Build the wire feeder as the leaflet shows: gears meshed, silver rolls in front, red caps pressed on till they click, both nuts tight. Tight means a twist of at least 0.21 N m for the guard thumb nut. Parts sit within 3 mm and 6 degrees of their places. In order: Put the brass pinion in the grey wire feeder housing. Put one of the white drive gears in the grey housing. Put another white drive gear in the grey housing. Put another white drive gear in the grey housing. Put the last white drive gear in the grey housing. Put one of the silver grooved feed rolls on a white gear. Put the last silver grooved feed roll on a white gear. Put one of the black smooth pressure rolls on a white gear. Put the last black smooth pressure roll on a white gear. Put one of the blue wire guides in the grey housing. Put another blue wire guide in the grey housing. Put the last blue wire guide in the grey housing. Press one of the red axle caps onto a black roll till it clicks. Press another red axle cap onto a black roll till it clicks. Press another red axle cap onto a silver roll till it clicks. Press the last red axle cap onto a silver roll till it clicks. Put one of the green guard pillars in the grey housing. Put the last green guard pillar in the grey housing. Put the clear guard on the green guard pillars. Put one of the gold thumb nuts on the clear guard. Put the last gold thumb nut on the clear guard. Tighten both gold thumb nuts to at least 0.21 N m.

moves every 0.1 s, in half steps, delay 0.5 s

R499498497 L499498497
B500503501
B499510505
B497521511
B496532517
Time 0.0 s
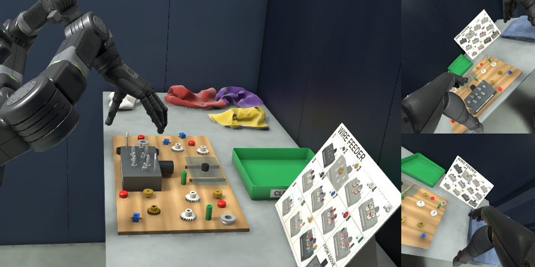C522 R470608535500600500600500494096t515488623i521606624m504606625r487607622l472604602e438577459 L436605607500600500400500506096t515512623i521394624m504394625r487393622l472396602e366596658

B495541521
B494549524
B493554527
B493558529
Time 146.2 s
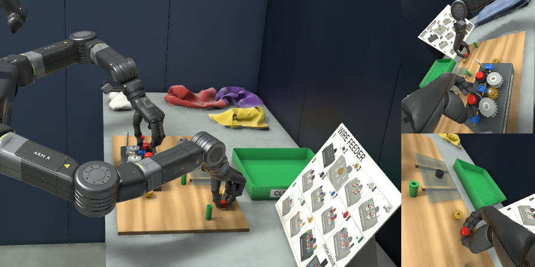C522 R527681582500600500568500573017t515532623i523565625m506563624r490542556l478542551e451641516 L470661631500600500416500555033t515477624i524430626m506430625r490460562l478460555e408611711

R491448504500492500500 L495466522500496500500t500502500i500498500m500498501l500500502
R482428506500490500500 L491474551500494500500
R468418514500490500500 L487488581500494500500i500499500
R452418524500490500500 L485500601500494500500
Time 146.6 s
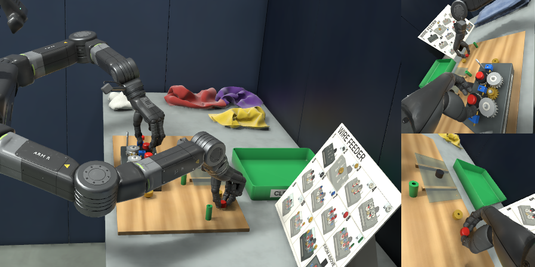C522 R527681582500600500568500573017t515532623i523565625m506563624r490542556l478542551e451641516 L470661631500600500416500555032t515477625i524430626m506430625r490460566l479461557e408611712

R433422535500490500500 L485510609500492500500e426518548
R422432539500490500500t502510497i499493498m500496499r499501500 L485516609500492500500e423520545
R414448541500490500500t502512497i499492498 L483518607500494500500e427524537
R409460542500488502500t502513496i499491498m500495499e498484489 L484524605500494502500e430524532
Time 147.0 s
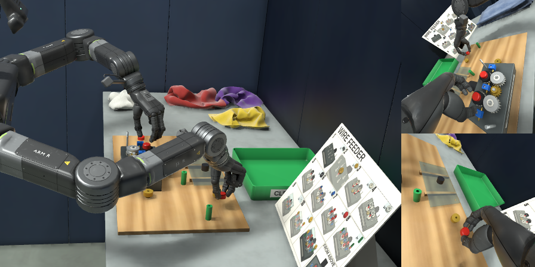C522 R525670582500600500565500576017t515532623i523565625m506563624r490542556l478542551e451636515 L469656638500600500415500553035t515478625i524428626m506428626r490460566l479461559e401610717

R404468545500488502500t502514495i499490497m500495498 L486528605500492500500
R404476545500490502500t502515495i499489497m500494498 L487534601500492500500
R402486547500490502500 L486540593502492500500
R402492547502488500500 L488542575502492500500
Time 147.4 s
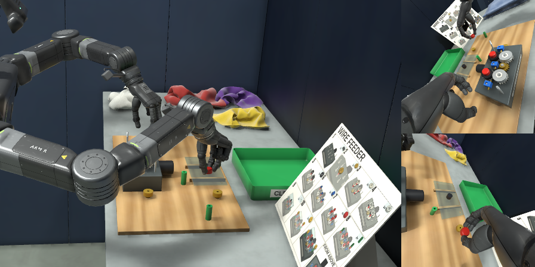C522 R512655589501600500559500581017t516532623i523565625m506563624r490543556l478542551e451632512 L466658660501600500412501548035t515478625i524428626m506428626r490460566l479461559e385615726

R403500545502488500500 L491540551
R403510543500490502500 L495538525500496500500
R412518540500490502500e506504518 L498530508500496500500
R427528536500488502500e505510515
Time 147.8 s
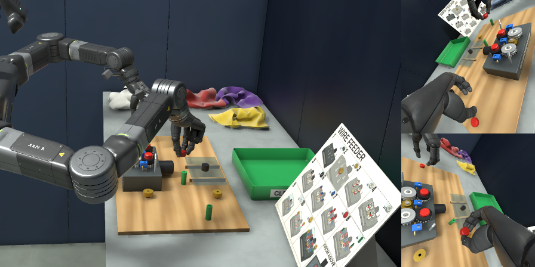C522 R492650598500600499553500585016t516533623i524565626m506562625r490543556l478542551e451630511 L463665681500600499410500544035t515478625i524428626m506428626r490460566l479461559e371620730

R448534524502490500500
R471536512502492500500t502509498i498492498m500497499
R487530503500494500500
R496514499 L498498498
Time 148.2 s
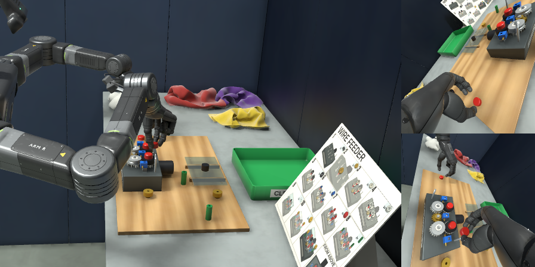C522 R473651607500600500546500589016t516533623i524565626m506562625r490543556l478542551e451631514 L461674691500600499408500540035t515478625i524428626m506428626r490460566l479461559e368623731

Rt501511497
R498498498
hold
hold
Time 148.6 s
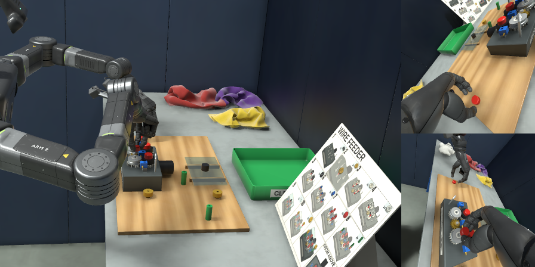C522 R464658612500600500540500591017t516532624i524565626m506562625r490543556l478542551e451635515 L461675691500600500408500540035t515478625i524428626m506428626r490460566l479461559e368623731

hold
R499498496
L499496496
R499498496
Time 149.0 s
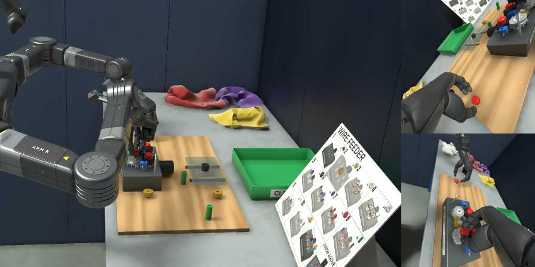C522 R463659612500600500540500592017t516532624i523564626m506562625r490543556l478542551e451635515 L461675691500600500408500540035t515478625i524428626m506428626r490460566l479461559e368623731

hold
hold
hold
L498500498
R499498496 L498504498
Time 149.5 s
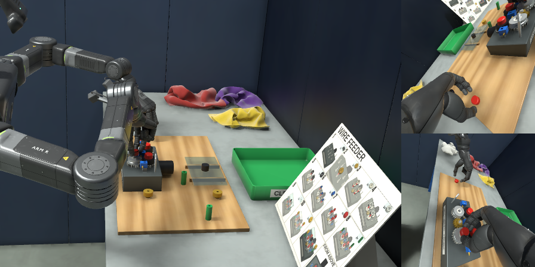C522 R463659612500600500540500592017t516532624i523564626m506562625r490543556l478542551e451635514 L461675691500600500408500540035t515478625i524428626m506428626r490460566l479461559e368623731

R499498494 L499508496
R499502496 L499510496
R498506498 L498510498
R498508498 L498510500
R498508498 L498510500
R498506498 L498510498
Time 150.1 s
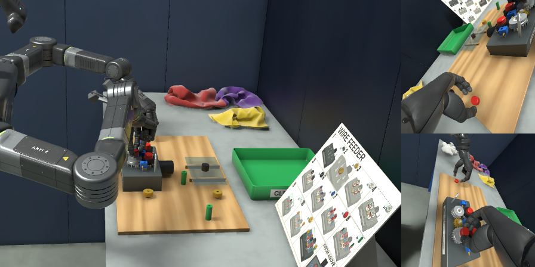C522 R464659611500600500540500592017t516532624i523564626m506562625r490543556l478542551e451635514 L461676691500600500408500540035t515478625i524428626m506428626r490460566l479461559e368623731

L498510498
L498508498
hold
hold
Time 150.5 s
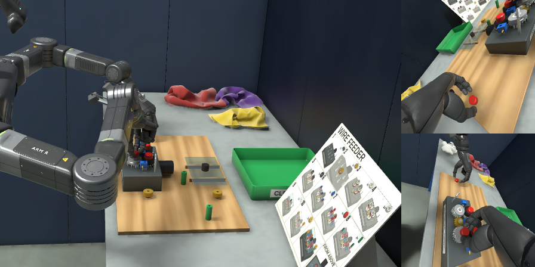C522 R464661611500600500540500592017t516532624i523564626m506562625r490543556l478542551e451636514 L461678690500600500408500540035t515478625i524428626m506428626r490460566l479461559e368623731

Rt501510497i499493498m500498499
Rt500504499i500497499m500499500 Lm500500499
Rt500499500i500501500m500501500
hold
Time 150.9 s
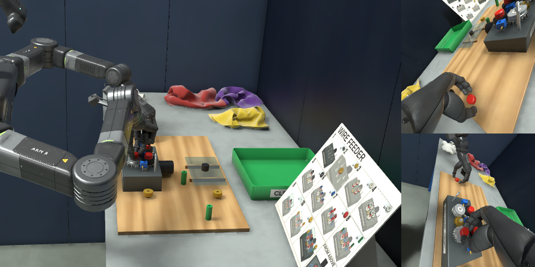C522 R464661611500600500540500592017t516532624i523564626m506562625r490543556l478542551e451636514 L461681690500600499408500539035t515479625i524428626m506428626r490460566l479461559e368624731

Rt500498500i500502500m500502500
hold
Lm500500501
R498496500m500501500r500499501l500499501 Lt501499499
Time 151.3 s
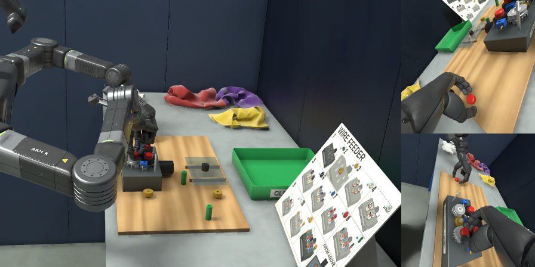C522 R464661611500600500540500592018t516531624i524565626m506563625r490543556l478542551e451636514 L461681690500600500408500540035t515478625i524428626m506428625r490460566l479461559e368624731

R498492502t499500500i500498500m500499500r500498508l501498507
Rt499504500i500494500m500495500r500497510l501497508
Lt500501500
Rt500499500i500494500m500495500
Rt501508498i499496498m500497498
Rt502521493i498491496m499492496r500500497l500501498 Lm500499500
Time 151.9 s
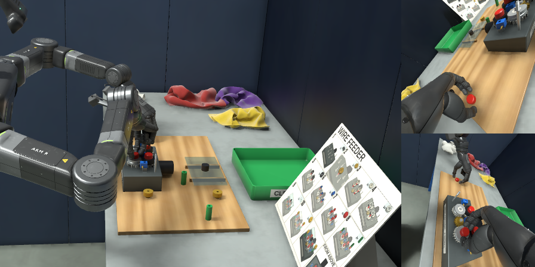C522 R464661611500600500540500592022t516529624i524567626m506565625r490542557l478541552e451636514 L461681690500600500408500540035t515478624i524428626m506428625r490460566l479461559e368624731

Rt504533487i498486494m499488493l501500497
R498502498t504532487i498485495m499487494l501501497
R498506498i497484495m500487494r500500497l501501497
R498512498m500486494
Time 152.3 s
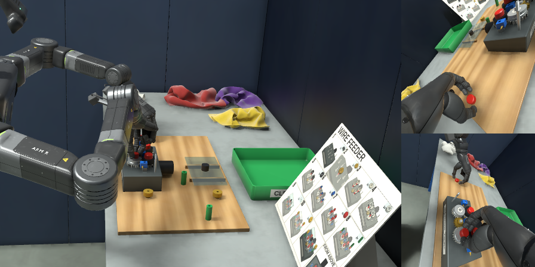C522 R464661612500600500540500592019t515528625i524562626m506561626r490540566l479539559e451636514 L461681690500600500408500540035t515478624i524428626m506428626r490460566l479461559e368624731

R498516500i497484494r500500497l500500498
R498520500r500501497l500500498
R498524498
R498526498r500501497l500501498
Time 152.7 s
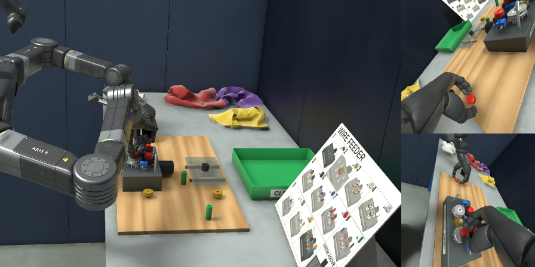C522 R463661611500600500540500592013t515533624i524561625m505561625r490540563l479539556e451636514 L461681690500600500408500540035t515478624i524428626m506428625r490460566l479461559e368624731

R500498500
hold
Rr500501499l500501499
R498506498t503523490i498488496 Lm500501500
